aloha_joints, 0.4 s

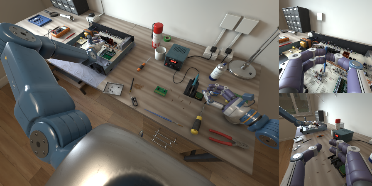R joints 137 23 124 -86 63 99, 518 -82 180, 41 90 -17, 91 -42 0, 19, tips 0 -18 145, 12 17 147, -12 18 147. L joints 132 67 90 -23 48 62, 615 675 108, 83 53 -16, 53 -85 -1, 0, tips 0 8 131, 12 -7 131, -12 -7 131. Torso joints 620. Camera 134 35 607, 44 27 -86, 51 -86 -1
[2.297, 1.174, 1.563, -0.394, 0.833, 1.081, 0.00, 0.000, 0.008, 0.131, 0.012, -0.007, 0.131, -0.012, -0.007, 0.131, 2.398, 0.405, 2.164, -1.502, 1.093, 1.720, 0.15, 0.000, -0.018, 0.145, 0.012, 0.017, 0.147, -0.012, 0.018, 0.147, 0.620]

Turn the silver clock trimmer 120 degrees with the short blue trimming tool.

[2.351, 1.301, 1.480, -0.827, 0.649, 1.291, 0.00, 0.000, -0.016, 0.106, 0.012, 0.013, 0.117, -0.012, 0.012, 0.117, 2.395, 0.401, 2.160, -1.500, 1.095, 1.723, 0.15, 0.000, -0.019, 0.145, 0.012, 0.018, 0.146, -0.012, 0.018, 0.146, 0.620]
